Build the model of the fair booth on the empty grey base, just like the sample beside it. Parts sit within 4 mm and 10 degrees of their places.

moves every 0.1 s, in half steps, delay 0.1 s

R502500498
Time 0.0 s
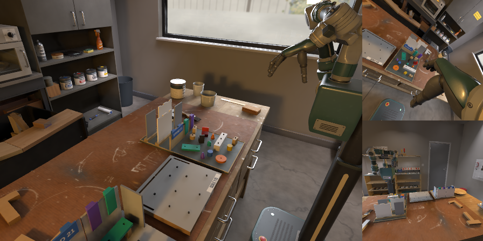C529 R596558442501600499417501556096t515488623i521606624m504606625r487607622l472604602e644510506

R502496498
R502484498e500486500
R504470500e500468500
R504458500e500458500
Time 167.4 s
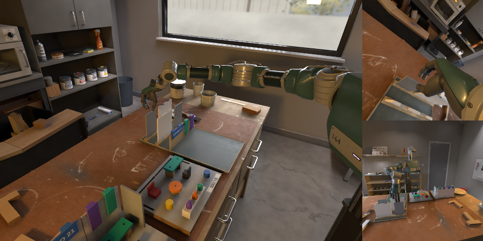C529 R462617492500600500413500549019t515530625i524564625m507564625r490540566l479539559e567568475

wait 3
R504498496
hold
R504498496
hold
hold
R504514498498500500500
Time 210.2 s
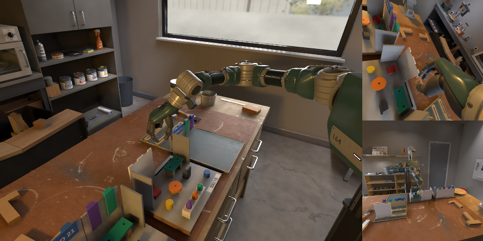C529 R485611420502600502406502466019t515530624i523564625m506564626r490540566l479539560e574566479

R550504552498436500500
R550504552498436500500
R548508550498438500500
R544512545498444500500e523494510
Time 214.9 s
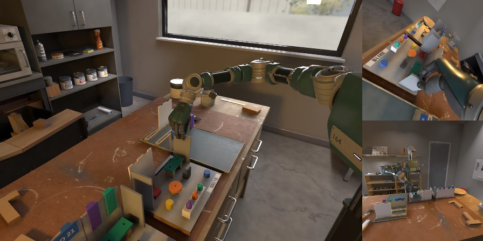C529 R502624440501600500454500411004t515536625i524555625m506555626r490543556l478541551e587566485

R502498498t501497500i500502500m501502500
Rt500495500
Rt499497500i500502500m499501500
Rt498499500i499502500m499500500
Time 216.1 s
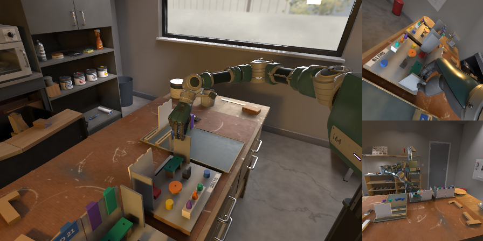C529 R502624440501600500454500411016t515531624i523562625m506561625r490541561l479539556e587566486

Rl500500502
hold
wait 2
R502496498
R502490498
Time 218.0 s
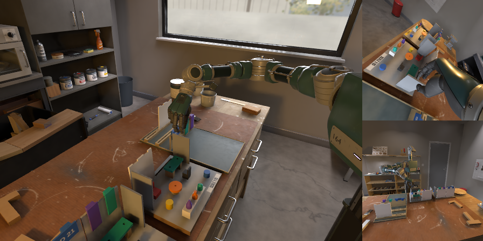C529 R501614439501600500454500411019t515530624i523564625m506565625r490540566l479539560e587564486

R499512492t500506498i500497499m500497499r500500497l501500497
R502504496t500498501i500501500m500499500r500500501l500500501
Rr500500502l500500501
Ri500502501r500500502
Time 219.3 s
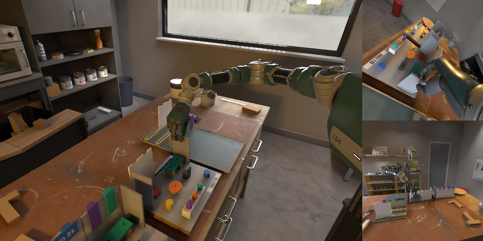C529 R501623438501600499454500411019t515530625i523564625m506564625r490540566l478539559e586567485

hold
Rt500504500i500497500m500497500
Rt500506500i500495500m500495500
Rt500506500i500495500m500495500
Rt500506500i500495500m500495500
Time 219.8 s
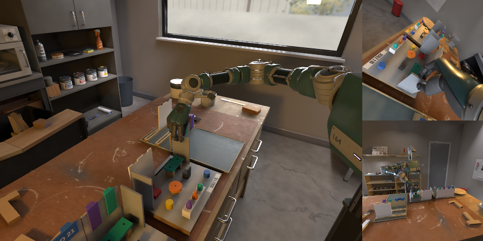C529 R501624438501600499454500411010t515535625i523559626m506559625r490540566l478539559e586568485

Rt500505500i500495500m500495500
Rt500505500i500494500m500495500
Rt500500499m500497500
Rt500506498i500498499m500498499
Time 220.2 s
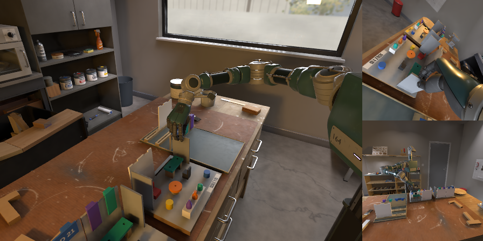C529 R501623438500600499454499411003t515537625i524555626m506556626r490540566l478539559e586568485

Rt501511496i499497498m500497498r500500497l501500498
Rt501512496
Rt501511497i499495498m500496498r500500497l501501497
Rr500500497
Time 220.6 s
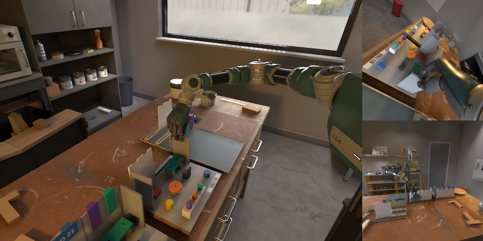C529 R501624438501600499454500411002t515539624i524556626m507556625r490540563l479539557e586568485

R504498502r500500497l501500497
R507498508r500500497l500500498
R509498509
R509498507r500501497l500500498
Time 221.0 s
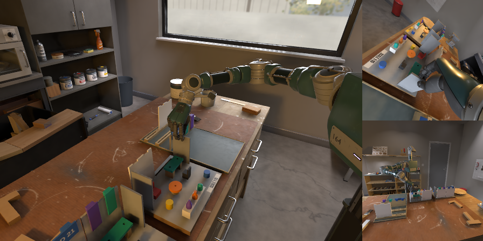C529 R501623439500600499453500411002t515539625i524555626m507556625r490540560l479540554e587567485

hold
Rl500501498
hold
Rr499501499l500501499
Rt500498500i500502500m500502500l500501499
hold
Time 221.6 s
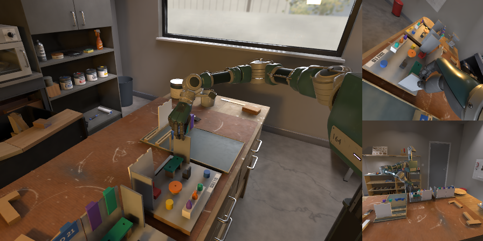C529 R502623440500600499454500411003t515538625i524556626m507556625r490541557l478541552e587567485

Rt501498499
Rt501498499i500502500m501502500
Rt500497500i500501500m500501500
Rt499497500i499501500m499501500
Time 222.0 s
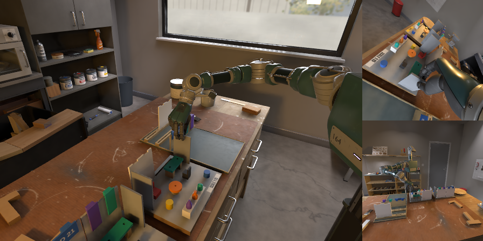C529 R502623440500600499454500411008t516535624i524558626m507559625r490541557l478541551e587567485

hold
Rt499500500m499501500
Ri499501500
Rm499501500
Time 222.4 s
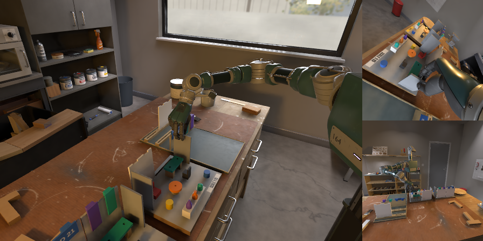C529 R502623440500600499454500411010t515534624i523559626m506559626r490541557l478541551e587567485

hold
Ri499500500
Rm499500500
hold
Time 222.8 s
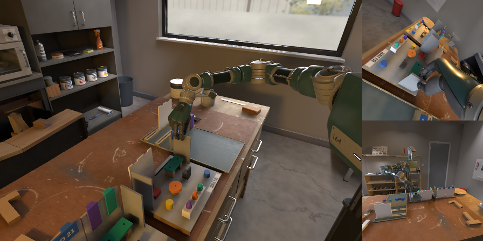C529 R502623440500600499454500411011t515534624i522559626m505560626r490541557l478541551e587567485

Rt500496500i502504500m501504500r500499507l501498506
Rt500494500i502506500m502506500
hold
hold
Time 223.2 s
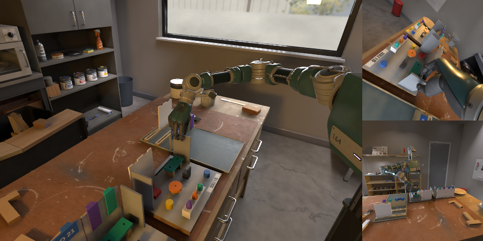C529 R502623440500600499454500411021t515529624i523564626m506565625r490540563l479539557e587567485

Rr500500502l500500502
hold
Rr500500502
hold
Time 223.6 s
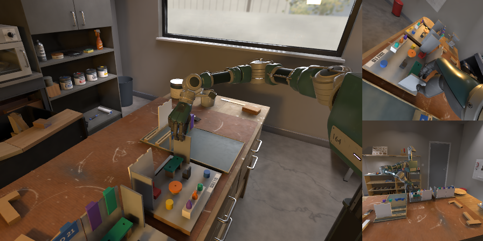C529 R502623440500600499454500411022t515528624i523565626m506566626r490540565l479539559e587567485

hold
hold
R502494498
R502484498
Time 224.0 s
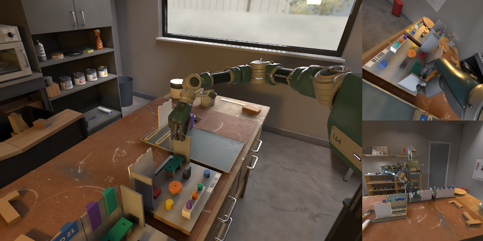C529 R502623440501600499454500411022t515528624i523565626m506566626r490540566l479539559e587567485

R502474498e500486502
R502464498
R502458498
R504466498
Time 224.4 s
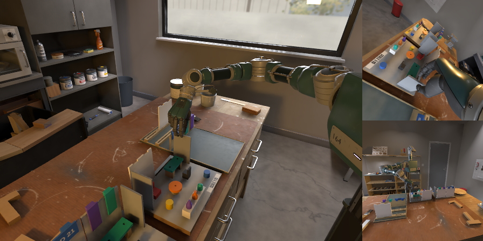C529 R502617440500600499454499411022t515528624i523565626m506566626r490540566l479539559e587565486

R502476498
hold
R502496498
hold
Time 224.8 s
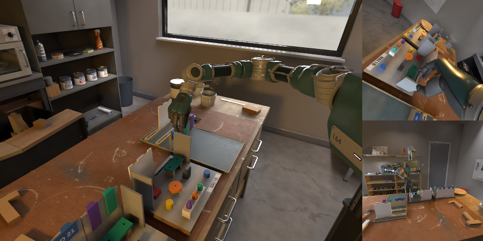C529 R502613440500600499454500411022t515528624i523565626m506566626r490540566l479539559e588564486

hold
hold
hold
R499490510500508500500t500502500i500499500m500499500
R494482529500518500500t501506499i500496499m500497499r500500499l500500499
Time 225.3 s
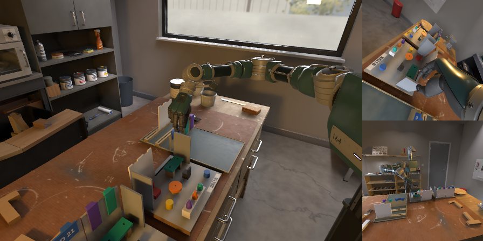C529 R502613440500600499454499411022t515528624i523565626m506566626r490540566l479539559e588564486

R486482557502534502500t500502500i500498500m500498500r501500500l501500500
R478488580502546502500t500499500r500500501l500500501
R475496594500554500500i500501500r500500501
R474500598500558500500
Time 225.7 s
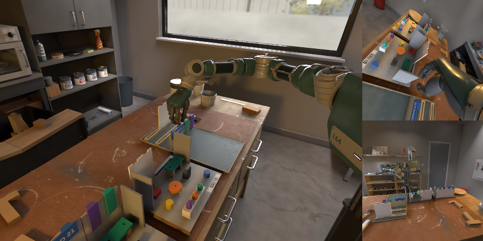C529 R498610454500600500431500428018t515531624i523563625m506564625r490540566l479539560e593561488

R472502599500558500500
R472502599500558502500
R474504600502558502500
R474502600502558500500
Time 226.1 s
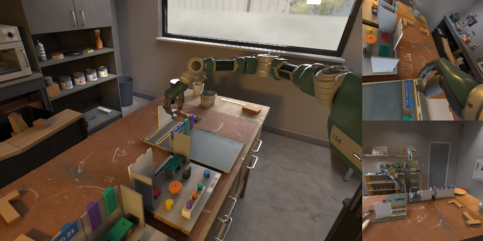C529 R491611476500600499407500464019t515530624i523564625m506564626r490540566l478539560e595561488

R474502598502558500500
R472502599502558500500e475502492
R472502599502558502500e467498491
R471502597502558502500e459506485
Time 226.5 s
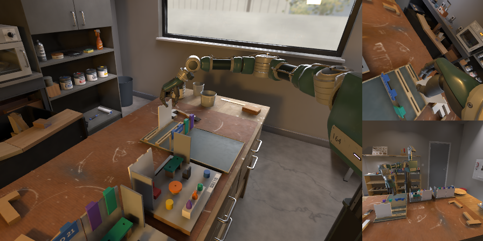C529 R485612499500600499400500507019t515529624i523564625m506564626r490540566l478539560e590561487

R473506592502556500500e446508480
R478512582502550500500e444508478
R484514557504534502500e454510482
R492518531502520500500
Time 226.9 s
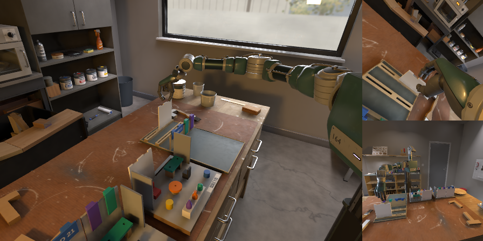C529 R480614516500600499409500541019t515529624i523564625m506564626r490540566l478539560e582562484

R499512510
R502502500502502500500
hold
hold
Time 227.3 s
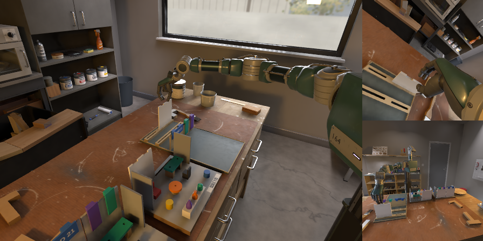C529 R479617521500600500413500549019t515529624i523564625m506564626r490540566l478539560e579563482

R502498496
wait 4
R504498496
hold
R504498496
hold
hold
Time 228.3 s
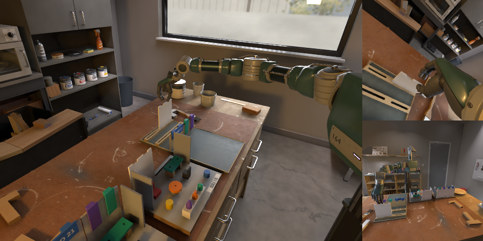C529 R479617521500600500413500549019t515529624i523564625m506564626r490540566l478539560e579563482

R504514498
R502530498498500500500
R502536496
R502530496
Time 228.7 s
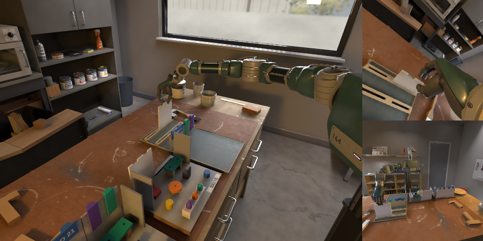C529 R479622521500600499413501549019t515529624i523564625m506564626r490540566l478539560e578565482

R504516496
R504504496
hold
hold
Rt500505500i500496500m500495500
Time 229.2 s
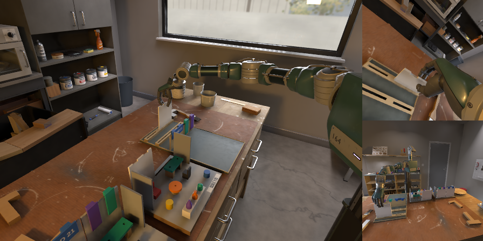C529 R479625521500600499413501549019t515529624i523564625m506564626r490540566l478539560e578566481

hold
Ri500496500m500494500
Rt500504500i500496500m500494500
Rt500504500i500496500m500494500
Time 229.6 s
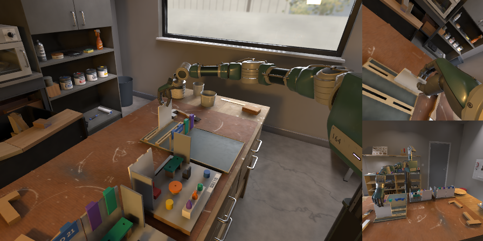C529 R479625521500600499413501549008t515535624i524559625m506557626r490540566l478539560e578566481

Rt500504500i500495500m500494499
Rt500499500i500495500m500499499
Rt500499500i500495500
Rt500504499i500499500m500497499
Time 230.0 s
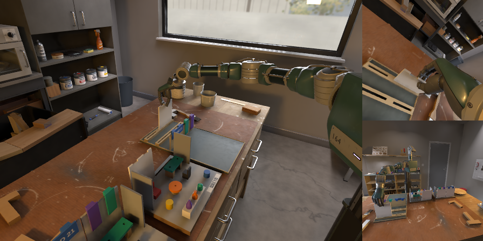C529 R479625521500600499413501549005t515534625i524554626m507554625r490540566l478539560e578566481

Rt501511497i499499499m499495498r500500498l501500498
Rt502516495i499497498m499493497r500500497
Rt502516494i499494497m499492496r500500497l501500497
Rt501515495r500500497
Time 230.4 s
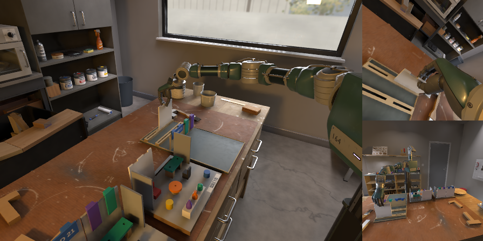C529 R478625521500600499413501549002t515537624i524554625m506553625r490540564l479539558e578566481

Rt501514495r500500497l501500497
Rr500500497
Rr500500497l500500498
Rr500500497l500500498
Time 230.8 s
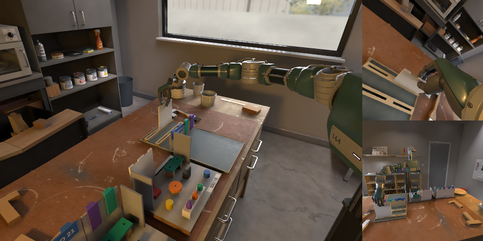C529 R479625521500600499413501549001t515537624i524554625m506553625r490540560l479539555e578566481

Rr500498499l500500498
Rr500498499
hold
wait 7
R504478494
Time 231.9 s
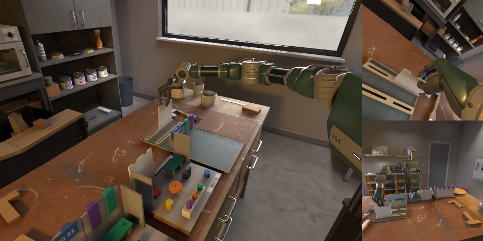C529 R479625521500600499413501549001t515537624i524554625m506553625r491538559l479539553e578566481

R499460488
R483458459498500496500
R464468427497500492500
R450482404497498490500
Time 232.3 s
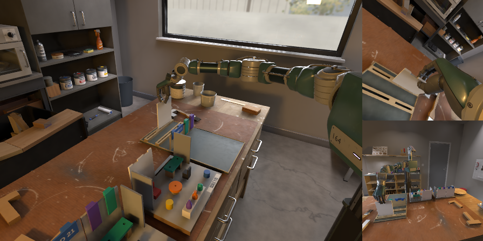C529 R475618513503600498413504549001t515537624i524554625m506553625r491538559l479539553e575564480

R448492400497498490500
R450496400497500490500
R452496401497500490500e432496451
R452496399495498490500e435492445
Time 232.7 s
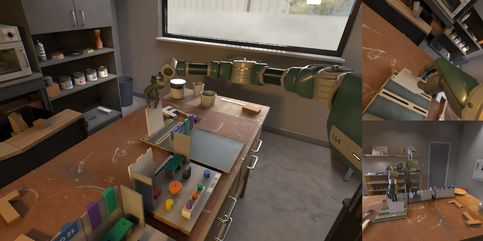C529 R463617492510599495413511548001t515537624i524554625m506553625r491538559l479539553e562564472

R456496397495498490500
R470496394497500488500
R485496391497500488500
R507498391495498490500
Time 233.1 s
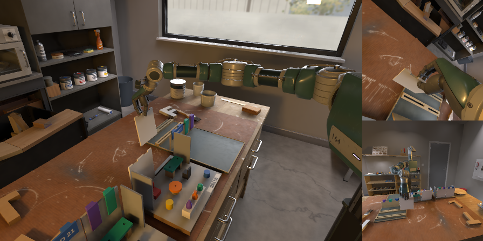C529 R456617473518598493414519547001t515537624i524554625m506553625r491538559l479539553e553563464

R528500395495498490500
R548500402495498488500e507502508
R557500403495500488500e511498511
R557504409495500490500
